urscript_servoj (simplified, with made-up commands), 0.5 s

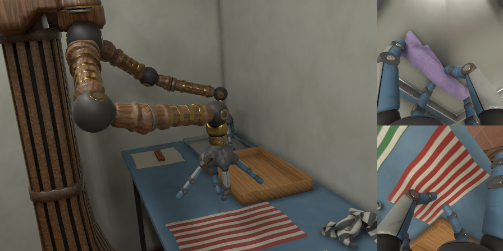R joints 95 69 -112 116 62 -81 -64, 462 -507 149, 0 0 -100, -1 100 0, 28, tips 0 -24 179, 146 0 158, 0 23 179, -146 0 157. L joints 42 56 -86 56 59 -75 18, 774 382 30, 0 0 -100, -100 -2 0, 34, tips 0 27 179, 116 0 177, 0 -26 179, -116 0 177. Torso joints 513. Base. Camera 98 -1669 725, 22 94 -26, 97 -25 -8
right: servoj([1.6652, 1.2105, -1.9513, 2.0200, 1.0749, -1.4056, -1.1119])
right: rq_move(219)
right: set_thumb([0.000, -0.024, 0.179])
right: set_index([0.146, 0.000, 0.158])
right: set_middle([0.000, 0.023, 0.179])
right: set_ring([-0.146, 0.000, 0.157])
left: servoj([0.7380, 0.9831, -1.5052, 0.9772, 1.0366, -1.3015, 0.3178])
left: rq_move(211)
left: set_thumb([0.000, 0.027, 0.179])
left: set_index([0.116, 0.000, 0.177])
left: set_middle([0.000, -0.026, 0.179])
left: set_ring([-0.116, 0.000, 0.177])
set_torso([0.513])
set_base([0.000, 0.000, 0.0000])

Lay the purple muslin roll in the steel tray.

right: servoj([1.6644, 1.2103, -1.9510, 2.0196, 1.0751, -1.4059, -1.1115])
right: set_thumb([0.000, -0.025, 0.179])
left: servoj([0.6939, 0.9896, -1.4842, 0.9057, 1.0481, -1.2810, 0.2875])
left: rq_move(230)
left: set_thumb([0.000, 0.016, 0.174])
left: set_index([0.116, 0.000, 0.176])
left: set_middle([0.000, -0.011, 0.172])
